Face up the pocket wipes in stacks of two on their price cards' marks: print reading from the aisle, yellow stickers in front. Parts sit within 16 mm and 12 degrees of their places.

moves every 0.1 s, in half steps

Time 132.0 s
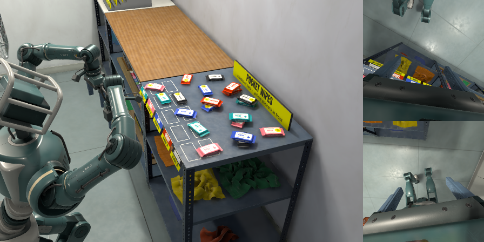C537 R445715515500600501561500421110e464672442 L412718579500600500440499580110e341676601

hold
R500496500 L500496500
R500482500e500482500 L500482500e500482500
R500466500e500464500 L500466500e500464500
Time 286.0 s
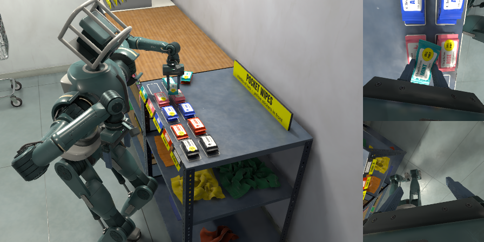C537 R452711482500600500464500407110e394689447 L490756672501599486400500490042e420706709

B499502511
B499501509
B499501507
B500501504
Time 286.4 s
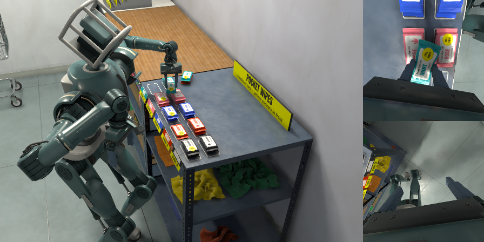C537 R455711484500600500467500406110e398689447 L487756675502599486401500487042e417706710

hold
B500500502
B499500504
B499501506
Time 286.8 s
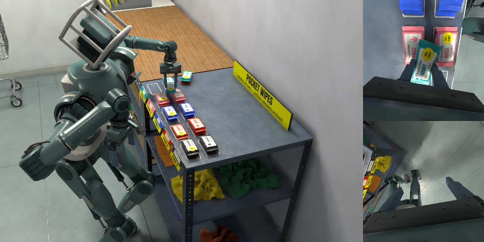C537 R456711485500600500467500406110e399689447 L486756676502599486401500487042e415706710

B499501509
B499502511
B499502513
B498502514
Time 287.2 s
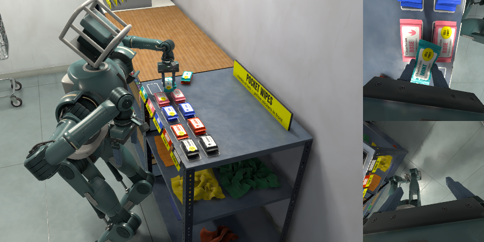C537 R458711487500600500470500405110e403689448 L483756679502599486401500483042e411706711

B498502516
B498503517
B499503517
B499503516
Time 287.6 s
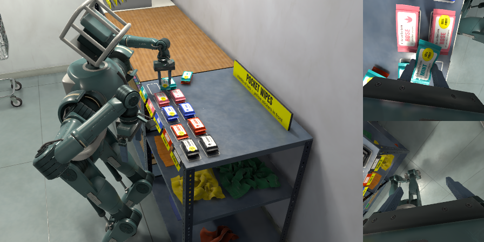C537 R463711491500600500475500403110e409689449 L478756684503599486402500478042e404706712

B498502515
B498502514
B499502513
B499502511
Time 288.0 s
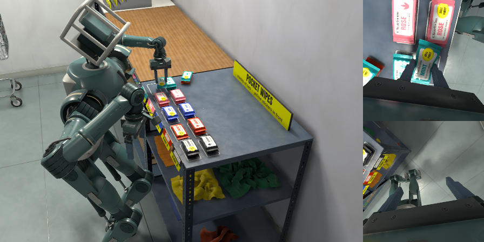C537 R466711495500600500479500402110e414689450 L473756688504599486403500474042e398706713

B499501509
B499501506
B500500504
hold
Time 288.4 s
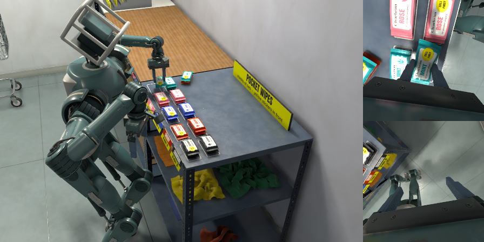C537 R468711497500600500481500402110e417689451 L470756690504599486404500472042e395706713

B500501503
B499502507
B498502512
B498502514
